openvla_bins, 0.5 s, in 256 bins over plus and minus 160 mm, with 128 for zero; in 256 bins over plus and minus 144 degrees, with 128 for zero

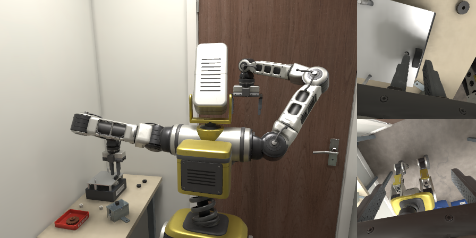R 308 -33 1175, 2 97 23, 96 4 -29, 110. L -334 286 1354, 2 97 23, 97 3 -23, 23. Base. Camera 707, -2 -97 -23

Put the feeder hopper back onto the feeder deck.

128 128 128 128 128 128 255 126 133 95 121 115 119 147 128 128 128
